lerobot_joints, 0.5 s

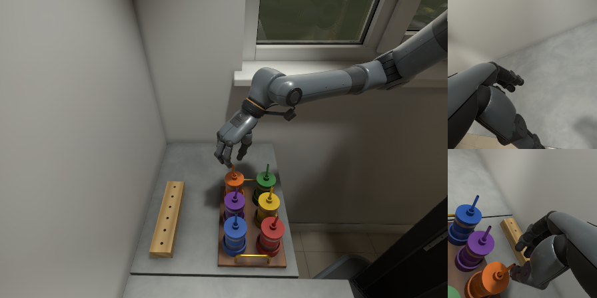R joints -26 33 15 116 46 -55 -12, 417 -462 221, 7 1 -100, 99 9 7, 24, tips 17 26 124, 25 67 125, 6 67 124, -13 40 67. L joints -6 11 -40 130 -18 -89 36, 430 85 303, 0 0 -100, -100 0 0, 96, tips 17 13 122, 29 -106 123, 6 -107 125, -18 -107 121. Torso joints 886. Base. Camera 661 -81 686, -35 -64 -69, -87 49 -1
{"right_j1.pos": -26.2, "right_j2.pos": 33.4, "right_j3.pos": 15.3, "right_j4.pos": 116.5, "right_j5.pos": 46.3, "right_j6.pos": -54.7, "right_j7.pos": -11.9, "right_grip.pos": 25, "right_thumb_x.pos": 16.5, "right_thumb_y.pos": 26.4, "right_thumb_z.pos": 123.5, "right_index_x.pos": 25.4, "right_index_y.pos": 67.4, "right_index_z.pos": 125.1, "right_middle_x.pos": 5.6, "right_middle_y.pos": 66.7, "right_middle_z.pos": 124.4, "right_ring_x.pos": -13.1, "right_ring_y.pos": 40.4, "right_ring_z.pos": 66.6, "left_j1.pos": -6.1, "left_j2.pos": 11.1, "left_j3.pos": -40.2, "left_j4.pos": 129.9, "left_j5.pos": -18.4, "left_j6.pos": -89.0, "left_j7.pos": 36.2, "left_grip.pos": 100, "left_thumb_x.pos": 16.8, "left_thumb_y.pos": 12.6, "left_thumb_z.pos": 122.0, "left_index_x.pos": 29.1, "left_index_y.pos": -106.0, "left_index_z.pos": 123.5, "left_middle_x.pos": 5.6, "left_middle_y.pos": -106.9, "left_middle_z.pos": 124.6, "left_ring_x.pos": -18.0, "left_ring_y.pos": -107.0, "left_ring_z.pos": 121.0, "t1.pos": 885.6, "forward.pos": 0.0, "left.pos": 0.0, "turn_left.pos": 0.0}

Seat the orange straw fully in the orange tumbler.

{"right_j1.pos": -25.8, "right_j2.pos": 32.5, "right_j3.pos": 14.1, "right_j4.pos": 114.6, "right_j5.pos": 45.1, "right_j6.pos": -52.8, "right_j7.pos": -12.6, "right_grip.pos": 14, "right_thumb_x.pos": 16.5, "right_thumb_y.pos": 32.4, "right_thumb_z.pos": 123.5, "right_index_x.pos": 24.4, "right_index_y.pos": 60.4, "right_index_z.pos": 124.1, "right_middle_x.pos": 5.6, "right_middle_y.pos": 61.7, "right_middle_z.pos": 124.4, "right_ring_x.pos": -13.2, "right_ring_y.pos": 40.4, "right_ring_z.pos": 66.7, "left_j1.pos": -6.0, "left_j2.pos": 11.1, "left_j3.pos": -40.2, "left_j4.pos": 129.9, "left_j5.pos": -18.4, "left_j6.pos": -89.0, "left_j7.pos": 36.1, "left_grip.pos": 100, "left_thumb_x.pos": 16.8, "left_thumb_y.pos": 12.6, "left_thumb_z.pos": 122.0, "left_index_x.pos": 29.1, "left_index_y.pos": -106.0, "left_index_z.pos": 123.5, "left_middle_x.pos": 5.6, "left_middle_y.pos": -106.9, "left_middle_z.pos": 124.6, "left_ring_x.pos": -18.0, "left_ring_y.pos": -107.0, "left_ring_z.pos": 121.0, "t1.pos": 885.6, "forward.pos": 0.1, "left.pos": 0.0, "turn_left.pos": 0.0}
